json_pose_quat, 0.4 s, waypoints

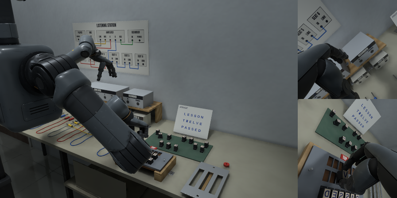R 437 -195 105, -11 -22 -97, 97 -22 -6, 7, tips 16 29 124, 25 60 125, 6 44 67, -13 41 60. L 583 168 345, 0 0 -100, -100 0 0, 96, tips 17 13 122, 29 -106 123, 6 -107 125, -18 -107 121. Base. Camera -225 -776 607, 75 59 -31, 61 -79 -1
{"right": {"position": [0.437, -0.195, 0.105], "rotation": [0.051, 0.774, 0.622, -0.112], "gripper": 0.007, "thumb": [0.016, 0.029, 0.124], "index": [0.025, 0.060, 0.125], "middle": [0.006, 0.044, 0.067], "ring": [-0.013, 0.041, 0.060]}, "left": {"position": [0.583, 0.168, 0.345], "rotation": [0.000, 0.707, -0.707, 0.000], "gripper": 0.096, "thumb": [0.017, 0.013, 0.122], "index": [0.029, -0.106, 0.123], "middle": [0.006, -0.107, 0.125], "ring": [-0.018, -0.107, 0.121]}, "base": [0.000, 0.000, 0.000]}

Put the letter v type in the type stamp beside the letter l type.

{"right": {"position": [0.438, -0.195, 0.083], "rotation": [0.042, 0.777, 0.617, -0.116], "gripper": 0.000, "thumb": [0.018, 0.035, 0.122], "index": [0.025, 0.054, 0.123]}}
